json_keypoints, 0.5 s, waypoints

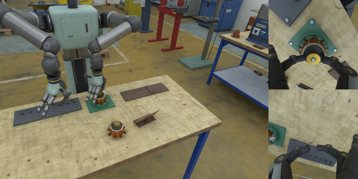R 605 -210 155, 0 0 -100, 44 -90 0, 15, tips 0 -17 129, 23 103 129, 0 15 130, -23 103 129. L 492 24 82, 1 0 -100, -68 73 -1, 39, tips 0 30 128, 23 -103 129, 0 -27 130, -23 -100 132. Base. Camera 1402 -196 771, -73 38 -57, 43 90 5
{"right": {"points": [605.0, -209.8, 275.3, 597.0, -194.4, 155.3, 612.5, -226.0, 155.4], "thumb": [0.0, -17.4, 128.5], "index": [23.0, 102.9, 128.7], "middle": [0.0, 15.5, 130.4], "ring": [-23.0, 102.7, 129.2]}, "left": {"points": [491.5, 24.5, 201.8, 472.1, 45.9, 81.6, 512.6, 2.7, 81.9], "thumb": [0.0, 29.7, 128.4], "index": [23.0, -102.7, 129.2], "middle": [0.0, -27.3, 130.4], "ring": [-23.0, -99.6, 132.0]}, "base": [0.0, 0.0, 0.000]}

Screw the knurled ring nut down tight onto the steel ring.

{"right": {"points": [604.9, -209.5, 275.4, 596.9, -194.3, 155.3, 612.4, -225.9, 155.4], "thumb": [0.0, -17.3, 128.6], "index": [23.0, 102.8, 128.8], "middle": [0.0, 15.6, 130.3], "ring": [-23.0, 102.7, 129.4]}, "left": {"points": [491.6, 24.6, 201.9, 475.1, 41.6, 81.8, 509.8, 7.6, 82.0], "thumb": [0.0, 25.3, 127.5], "index": [23.0, -102.7, 129.4], "middle": [0.0, -19.2, 128.6], "ring": [-23.0, -102.6, 129.5]}, "base": [0.1, 0.1, 0.000]}
